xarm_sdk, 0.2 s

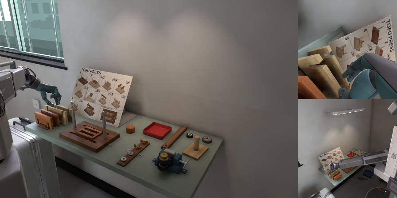R 556 538 113, 5 -49 -87, 99 10 0, 23, tips 15 29 122, 23 66 123, 6 67 123, -8 32 78, -18 32 71. Base. Camera -30 -585 597, 74 57 -36, 61 -79 2
arm.set_servo_cartesian([555.6, 537.6, 113.3, -179.9, 29.7, 95.8])
arm.set_gripper_position(207)
arm.move_thumb(15.2, 28.7, 121.7)
arm.move_index(23.5, 66.3, 122.8)
arm.move_middle(6.1, 66.5, 123.0)
arm.move_ring(-8.5, 31.7, 78.1)
arm.move_little(-18.4, 32.0, 70.5)
base.move(0.0, 0.0, 0.0)

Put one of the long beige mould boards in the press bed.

arm.set_servo_cartesian([555.6, 537.4, 101.0, -179.9, 29.7, 95.8])
arm.set_gripper_position(212)
arm.move_thumb(15.3, 28.9, 121.5)
arm.move_index(23.5, 66.5, 122.9)
arm.move_middle(6.3, 66.2, 123.4)
arm.move_ring(-8.5, 31.6, 77.6)
arm.move_little(-18.0, 32.2, 71.0)
base.move(0.1, -0.2, 0.0)
